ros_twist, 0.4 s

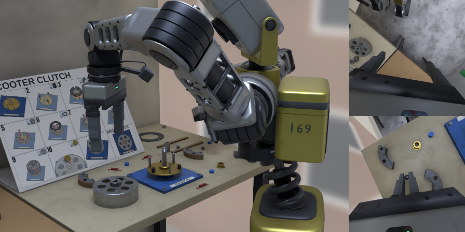R 224 -465 66, -33 32 -89, 70 71 0, 11. L 319 248 297, 0 0 -100, 0 100 0, 110. Base. Camera -76 1138 618, 26 -92 -28, -96 -27 -1

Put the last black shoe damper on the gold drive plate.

right_twist: {linear: {x: 0.142, y: 0.187, z: 0.037}, angular: {x: 0.00, y: 0.00, z: 0.00}}
right_gripper: {position: 0.000}
left_twist: {linear: {x: 0.000, y: 0.000, z: 0.000}, angular: {x: 0.00, y: 0.00, z: 0.00}}
left_gripper: {position: 0.110}
cmd_vel: {linear: {x: 0.000, y: 0.000}, angular: {z: 0.000}}
